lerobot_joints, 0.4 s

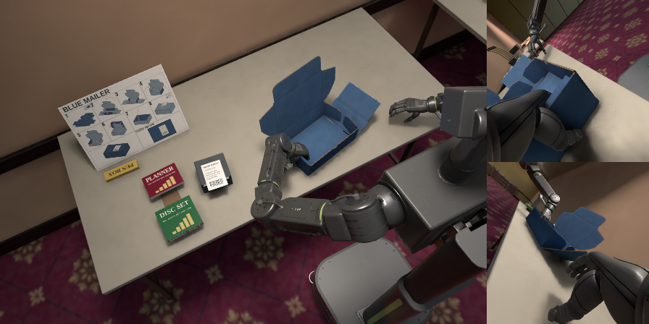R joints 9 57 -32 76 -40 46 77, 466 -319 806, 26 39 -88, 50 72 47, 62, tips 13 2 105, 17 76 105, 3 76 106, -10 77 102, -23 78 91. L joints 42 35 -62 79 83 -62 -64, 485 128 788, 0 7 -100, 1 100 7, 18, tips 17 -24 104, 20 -56 105, 4 -53 104, -10 -49 101, -23 -53 92. Torso joints 771. Base. Camera -139 546 2112, 48 -15 -87, -43 -90 -9
{"right_j1.pos": 8.6, "right_j2.pos": 57.0, "right_j3.pos": -31.9, "right_j4.pos": 75.5, "right_j5.pos": -39.7, "right_j6.pos": 46.0, "right_j7.pos": 77.4, "right_grip.pos": 77, "right_thumb_x.pos": 12.8, "right_thumb_y.pos": 1.8, "right_thumb_z.pos": 104.6, "right_index_x.pos": 17.4, "right_index_y.pos": 76.3, "right_index_z.pos": 105.1, "right_middle_x.pos": 3.3, "right_middle_y.pos": 76.2, "right_middle_z.pos": 105.7, "right_ring_x.pos": -10.4, "right_ring_y.pos": 77.3, "right_ring_z.pos": 102.3, "right_little_x.pos": -23.0, "right_little_y.pos": 78.3, "right_little_z.pos": 90.5, "left_j1.pos": 41.7, "left_j2.pos": 35.2, "left_j3.pos": -61.7, "left_j4.pos": 78.8, "left_j5.pos": 83.3, "left_j6.pos": -61.9, "left_j7.pos": -63.7, "left_grip.pos": 22, "left_thumb_x.pos": 16.6, "left_thumb_y.pos": -23.9, "left_thumb_z.pos": 103.8, "left_index_x.pos": 19.6, "left_index_y.pos": -56.4, "left_index_z.pos": 104.7, "left_middle_x.pos": 3.6, "left_middle_y.pos": -52.5, "left_middle_z.pos": 103.9, "left_ring_x.pos": -10.3, "left_ring_y.pos": -48.9, "left_ring_z.pos": 100.9, "left_little_x.pos": -23.2, "left_little_y.pos": -53.2, "left_little_z.pos": 91.8, "t1.pos": 771.2, "forward.pos": 0.0, "left.pos": 0.0, "turn_left.pos": 0.0}

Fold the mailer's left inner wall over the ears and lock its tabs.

{"right_j1.pos": 8.6, "right_j2.pos": 57.0, "right_j3.pos": -31.9, "right_j4.pos": 75.5, "right_j5.pos": -39.7, "right_j6.pos": 46.0, "right_j7.pos": 77.4, "right_grip.pos": 77, "right_thumb_x.pos": 13.1, "right_thumb_y.pos": 1.9, "right_thumb_z.pos": 104.2, "right_index_x.pos": 17.3, "right_index_y.pos": 76.3, "right_index_z.pos": 106.0, "right_middle_x.pos": 3.3, "right_middle_y.pos": 76.4, "right_middle_z.pos": 105.7, "right_ring_x.pos": -10.4, "right_ring_y.pos": 77.4, "right_ring_z.pos": 102.3, "right_little_x.pos": -23.7, "right_little_y.pos": 78.5, "right_little_z.pos": 90.3, "left_j1.pos": 42.6, "left_j2.pos": 42.7, "left_j3.pos": -58.4, "left_j4.pos": 92.1, "left_j5.pos": 83.1, "left_j6.pos": -60.6, "left_j7.pos": -47.8, "left_grip.pos": 36, "left_thumb_x.pos": 11.5, "left_thumb_y.pos": -17.5, "left_thumb_z.pos": 104.3, "left_index_x.pos": 17.9, "left_index_y.pos": -59.8, "left_index_z.pos": 105.3, "left_middle_x.pos": 3.6, "left_middle_y.pos": -57.9, "left_middle_z.pos": 105.4, "left_ring_x.pos": -10.3, "left_ring_y.pos": -57.3, "left_ring_z.pos": 101.9, "left_little_x.pos": -23.2, "left_little_y.pos": -59.0, "left_little_z.pos": 91.8, "t1.pos": 771.2, "forward.pos": 0.0, "left.pos": 0.0, "turn_left.pos": 0.0}
